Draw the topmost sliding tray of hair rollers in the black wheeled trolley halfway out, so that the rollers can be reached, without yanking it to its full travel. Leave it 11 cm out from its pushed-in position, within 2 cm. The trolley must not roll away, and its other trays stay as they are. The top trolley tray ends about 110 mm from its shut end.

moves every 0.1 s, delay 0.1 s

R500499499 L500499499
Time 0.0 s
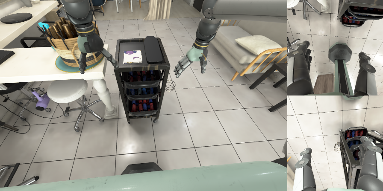C552 R564606374500600500400500492126t500425645i523574647m500574647r477574647e598516310 L449585358499600501600501509126t500576645i523426647m500426647r477426647e411500293

R495502498501501501500t500503500i500496500m500496500r500496500
R489507498503504504500t500507500i500493500m500493500r500493500
R482514497506507507500t500510500i500490500m500490500r500490500
R476519495508509509500t500511500i500490500m500490500r500490500
R472522493509511511500t500509499i500490499m500490499r500490499
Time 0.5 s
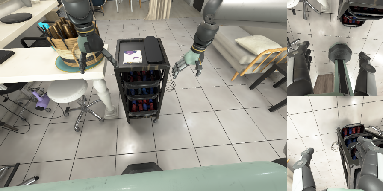C552 R556612373492599508400492501111t500434646i523563647m500563647r477563647e605521309 L449585358499600500600501509126t500576645i523426647m500426647r477426647e411500293

R472521493510511511500t500507499i500490499m500490499r500490499
R473521492510512512500t500506500i500489500m500489500r500489500
R473520492509511512500t500506500i500489500m500489500r500489500e515520495
R474520492509511511500t500507500i500489500m500489500r500489500e513519496
R474520491510511511500t500509500i500488500m500488500r500488500e510521498
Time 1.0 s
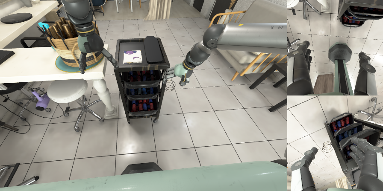C552 R541623370476593529407470518085t500444645i523547647m500547647r477547647e614532306 L449584358499600500600501509126t500576645i523426647m500426647r477426647e411500293

R475519492510511512500t500509500i500488500m500488500r500488500e508522499
R476519492510511512500t500510500i500495500m500495500r500495500 L499500498
R477518493509511511500t500510500i500495500m500495500r500495500
R477518493509511511500t500510500i500497500m500497500r500497500
R477517494510511511500t500510500
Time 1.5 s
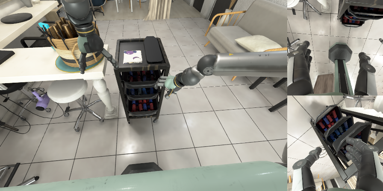C552 R528634367466579551421447530062t500456645i523536647m500536647r477536647e617545306 L449585358499600500600501509126t500576645i523426647m500426647r477426647e411500293

R479516494510511511500t500503500i500497500m500497500r500497500
R479516494510511512500t500513498i500491499m500491499r500491499e495529506
R480516495510511512500t500502500i500499500m500499500r500499500e491530507
R480516496510511511500t500505499i500499500m500499500r500499500
R480515497510511511500t500498500i500504500m500504500r500504500
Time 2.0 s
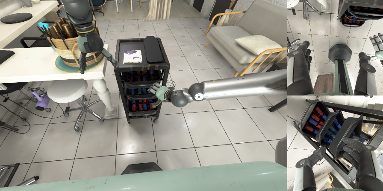C552 R516643365464560571442426533049t500465645i523532646m500532646r477532646e613561310 L449584358499600501600501509126t500576645i523426647m500426647r477426647e411500293

R481514499510511511500t500499500i500503500m500503500r500503500e480548506
R482514500510511511500e476555503
R484514501510511511500e468557502
R484512503511511511500e461555501
R485511505511511511500e459553496
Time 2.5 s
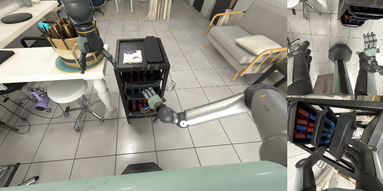C552 R507651366470540587465411530052t500465645i523534646m500534646r477534646e599589312 L449585358499600501600501509126t500576645i523426647m500426647r477426647e411500293

R486510507511511511500e461553488
R488508508511512511500e464551481
R489507510511512511500e465547477 L500499499
R492504510510510510500e470539476
R495502509509509509500e475530479
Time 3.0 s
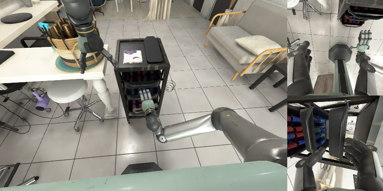C552 R501656371485518597492402517052t500465645i523534646m500534646r477534646e581614302 L449585358499600501600501509126t500576645i523426647m500426647r477426647e411500293

R498501508507507507500e480521484
R499500506505505505500e485515488
R499500503503503502500e491508493
hold
hold
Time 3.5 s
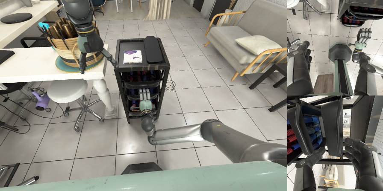C552 R501656373491511599499401511052t500465645i523534646m500534646r477534646e574621296 L449585359499600500600501509126t500576645i523426647m500426647r477426647e411500293

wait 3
R500498499
hold
hold
R500498501
R500498505t500504500i500496500m500496500r500496500
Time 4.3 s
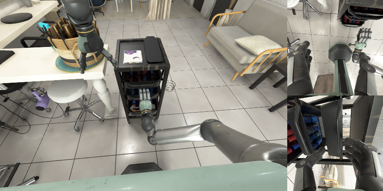C552 R501656374491511599499401511052t500465645i523534646m500534646r477534646e574621296 L449585359499600500600501509126t500576645i523426647m500426647r477426647e411500293

R500497510t500505500i500495500m500495500r500495500e499501499
R499497517500501501500e498503497
R498497522t500505500i500495500m500495500r500495500
R497497524t500505500i500495500m500495500r500495500
R498497524501500500500t500505500i500495500m500495500r500495500
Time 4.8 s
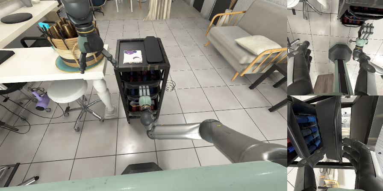C552 R500655385492510599500401510038t500471645i523527646m500527646r477527646e573621297 L449585358499600500600501509126t500576645i523426647m500426647r477426647e411500293

R499498521t500505500i500495500m500495500r500495500
R499499517500501500500t500505500i500495500m500495500r500495500
R499500512t500505500i500496500m500496500r500496500
R499500508t500505500i500495500m500495500r500495500
R500499504t500505500i500496500m500496500r500496500
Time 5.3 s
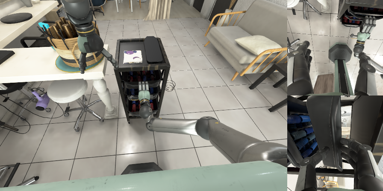C552 R499655393493510599500401510026t500477645i523521646m500521646r477521646e570620299 L449585358499600500600501509126t500576645i523426647m500426647r477426647e412500293

Rt500505500i500496500m500496500r500496500
Rt500505500i500496500m500496500r500496500
Rt500505500i500496500m500496500r500496500
Rt500505500i500496500m500496500r500496500
Rt500505500i500496500m500496500r500496500
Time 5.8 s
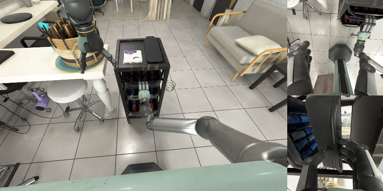C552 R499655393493510599499401510014t500484645i523515646m500515646r477515646e570619299 L449585358499600500600501509126t500576645i523426647m500426647r477426647e411500293

Rt500505500i500496500m500496500r500496500
Rt500499500i500495500m500495500r500495500
Rt500499500i500498500m500501500r500501500
Rt500507497i500498499m500498499r500498499
R500500499t500513495i500496498m500496498r500495498
R501500495t500517493i500494497m500492497r500492497
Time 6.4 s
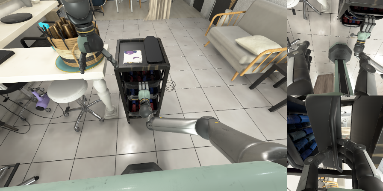C552 R499655393493510599499401510009t500486645i523512647m500513647r477513647e570620299 L449585358499600500600501509126t500576645i523426647m500426647r477426647e411500293

R501499490i500493497e502500500
R501499483m500492497r500492497e503501499
R502499479t500514494e503503496
R502499473e504507490
R502499470e505513482
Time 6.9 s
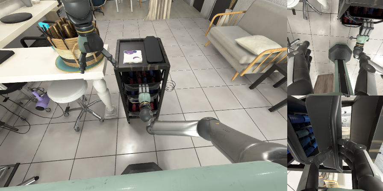C552 R500655384493510599499401510008t500487645i523512646m500513646r477513647e572621296 L449585358499600500600501509126t500576645i523426647m500426647r477426647e411500293

R502499468e505517475
R502499468e504518472
R502499472e503516473
R501499476e502513477
R501499482e501509482
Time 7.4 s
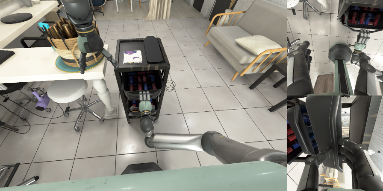C552 R501655369493511599499401511008t500487645i523512646m500513646r477513647e575629283 L449585358499600500600501509126t500576645i523426647m500426647r477426647e411500293

R500498488e500506488
R500499493
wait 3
Rt500507498i500496499m500496499r500496499
Rt500499500i500499500m500499500r500499500
Ri500501500m500501500r500501500
hold
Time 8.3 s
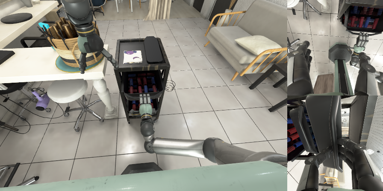C552 R501655366492510599500401510011t500485645i523514647m500514647r477514647e575631280 L449585359499600500600501509126t500576645i523426647m500426647r477426647e411500293

Rt500500499i500501500m500501500r500501500
Rt500499500i500501500m500501500r500501500
Rt500495500i500505500m500505500r500505500
Rt500490500i500508500m500508500r500508500
Rt500488500i500511500m500511500r500511500
Rt500487500i500512500m500512500r500512500
Rt500488500i500512500m500512500r500512500
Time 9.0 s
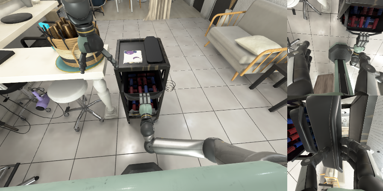C552 R501655366492510599500401510033t500474645i523524647m500525647r477525647e575631280 L449585359499600500600501509126t500576645i523426647m500426647r477426647e411500293

Rt500490500i500510500m500510500r500509500
Rt500493500
hold
Rm500501500
hold
R500498496
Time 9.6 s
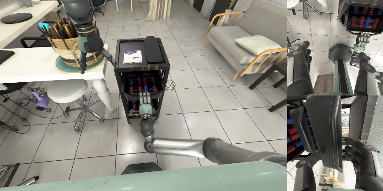C552 R501655366493510599500401510052t500464645i523534647m500534647r477534647e575631280 L449585359499600500600501509126t500576645i523426647m500426647r477426647e411500293

R501498489e500506487
R502497480e501511475
R503496471e502512467
R503496467e502512463
R503496465e501511460
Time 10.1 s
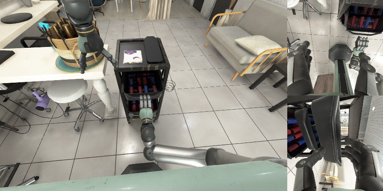C552 R502654355492511599500401511052t500464645i523534647m500534647r477534647e577636266 L449585359499600501600501509126t500576645i523426647m500426647r477426647e411500294

R502496469e500509463
R502497475e499505469
R502498485e498503479
R501498493
R500499498
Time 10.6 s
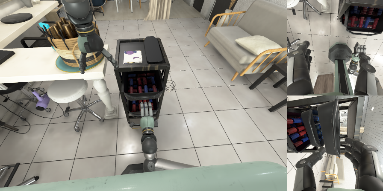C552 R503652344492510599500401510052t500464645i523534647m500534647r477534647e577639252 L449585359499600500600501509126t500576645i523426647m500426647r477426647e412500294

hold
hold
hold
hold
hold
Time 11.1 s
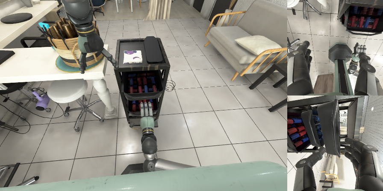C552 R503652344492510599500401510052t500464645i523534647m500534647r477534647e577639252 L449585359499600500600501509126t500576645i523426647m500426647r477426647e412500294

hold
hold
hold
hold
hold
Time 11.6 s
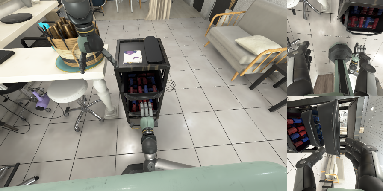C552 R503652344492510599500401510052t500464645i523534647m500534647r477534647e577639252 L449585359499600500600501509126t500576645i523426647m500426647r477426647e412500294

done
